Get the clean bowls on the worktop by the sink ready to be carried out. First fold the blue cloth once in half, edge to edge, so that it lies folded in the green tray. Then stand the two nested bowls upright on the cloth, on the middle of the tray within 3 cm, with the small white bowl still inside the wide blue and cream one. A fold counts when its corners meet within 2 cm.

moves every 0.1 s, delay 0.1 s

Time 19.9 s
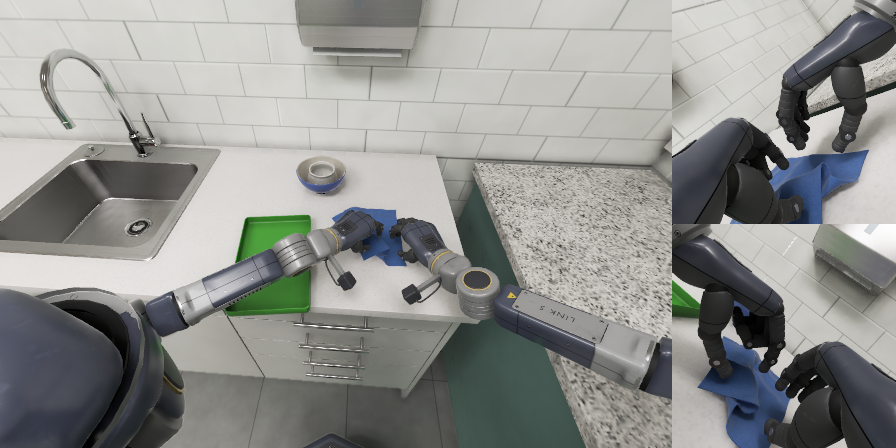C546 R535631362479582553470442576031t515524624i521570625m504570625r488571622l472573609e610579265 L520631365543582538438557446018t515477625i515431625m506457574r490460566l478461560e412608295

R499505499e498502502 L500505498
R500504499e498503501 L500505498
R500504499 L500505499
R500505499 L500505499
R500505499 L500505499
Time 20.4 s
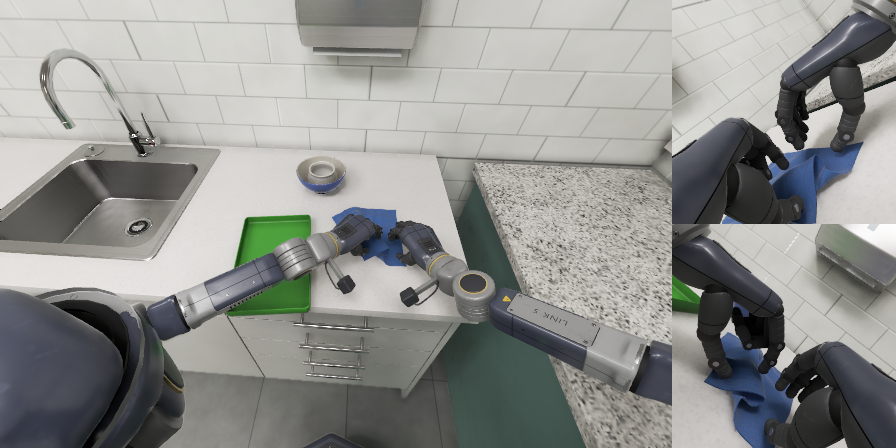C546 R535634362479582554470442576031t515524624i521570625m504570625r488571622l472573609e609582265 L520634365543582538438557446018t515477625i515431625m506457574r490460566l478461560e413609294

R500505499 L499505499
R500499499 L500499499
hold
Lt500503500
hold
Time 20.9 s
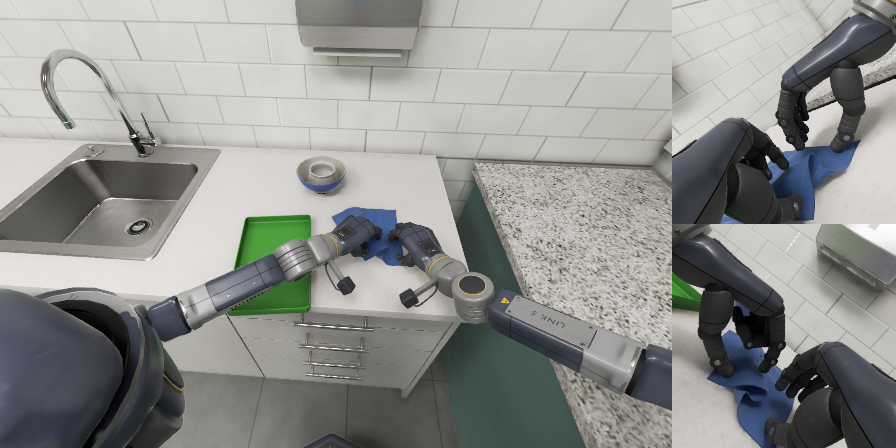C546 R535635362479582554470442576031t515524624i521570625m504570625r488571622l472573609e609583265 L520635365543582538438557446017t515475624i515431625m506457574r490460566l478461560e413609294

hold
hold
Rt500499500
R500501499t500498500 Lt501502501
R500504499
R501505499t500498501
